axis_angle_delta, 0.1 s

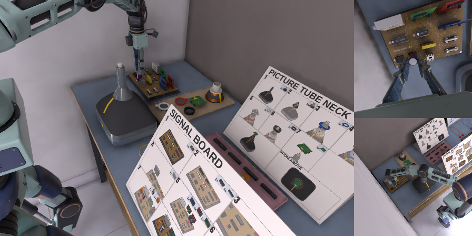R 572 416 79, 1 1 -100, 1 -100 -1, 24. Base. Camera 182 -525 624, 43 64 -64, 86 -51 6

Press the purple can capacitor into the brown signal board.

position: 0.0 0.0 0.1; gripper: 1.4
base: 0.0 0.0 0.0
